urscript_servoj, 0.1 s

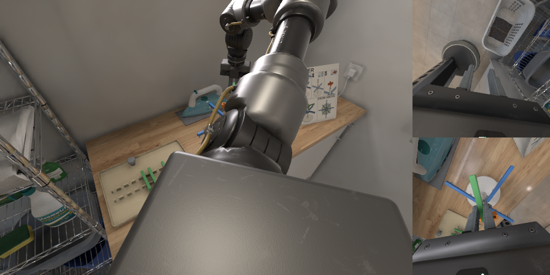R joints 32 117 -64 83 -64 26 -25, 159 -786 1188, 0 0 -100, -100 -6 0, 11. L joints 88 26 -114 128 -71 -16 69, 372 189 1024, 0 0 -100, 87 -50 0, 32. Torso joints 928. Head -74 46. Camera 73 -78 1625, 19 -67 -72, -96 -28 0
servoj([0.5605, 2.0386, -1.1151, 1.4491, -1.1175, 0.4491, -0.4432]) # right
rq_move(230) # right
servoj([1.5335, 0.4617, -1.9875, 2.2338, -1.2422, -0.2863, 1.2098]) # left
rq_move(181) # left
set_torso([0.928])
set_head([-1.2912, 0.8006])

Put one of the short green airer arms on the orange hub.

servoj([0.5731, 2.0329, -1.1351, 1.4545, -1.1059, 0.4397, -0.4343]) # right
rq_move(255) # right
set_head([-1.2899, 0.8007])
